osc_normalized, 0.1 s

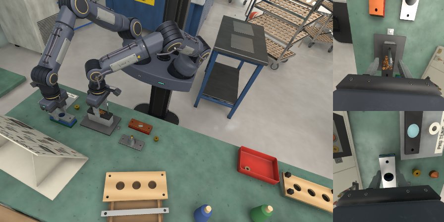R 592 -301 846, -1 0 -100, -100 1 1, 40. L 524 -124 893, 0 1 -100, 100 0 0, 54. Base. Camera 1032 253 1576, -68 -10 -73, -30 94 16

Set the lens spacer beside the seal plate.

[-0.001, -0.002, -0.013, 0.000, 0.000, 0.000, 0.46, 0.000, 0.003, -0.026, 0.000, 0.000, 0.000, 0.02, 0.000, 0.000, 0.000]
